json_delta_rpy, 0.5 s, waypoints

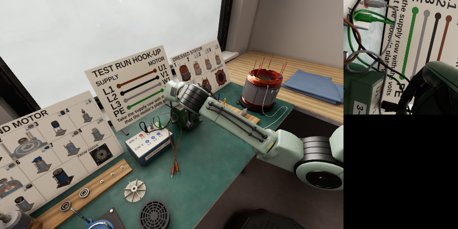R 705 16 968, 32 -81 -49, 93 37 0, 0, tips 23 47 128, 25 66 130, 8 52 86, -14 49 76. Camera 272 431 1362, 60 -47 -65, -66 -75 -7

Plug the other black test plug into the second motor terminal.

{"arm": {"position": {"x": -2.7, "y": -0.8, "z": -15.7}, "rotation": {"roll": 0.0, "pitch": 0.1, "yaw": 0.0}, "thumb": {"thumb_x": 3.0, "thumb_y": 19.0, "thumb_z": -10.8}, "index": {"index_x": 3.5, "index_y": -18.0, "index_z": -11.3}, "middle": {"middle_x": 0.0, "middle_y": 0.0, "middle_z": -5.2}, "ring": {"ring_x": 0.0, "ring_y": 1.0, "ring_z": -5.0}}}
